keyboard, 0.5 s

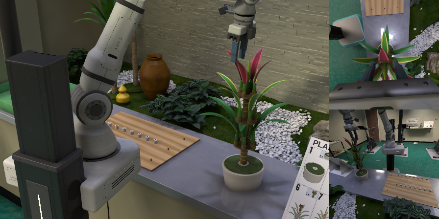R 245 502 1552, -9 99 5, 61 1 79, 46. Base. Camera 999, -1 41 91, 100 2 0

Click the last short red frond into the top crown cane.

> a72 r37 w45 k1 l2 z34
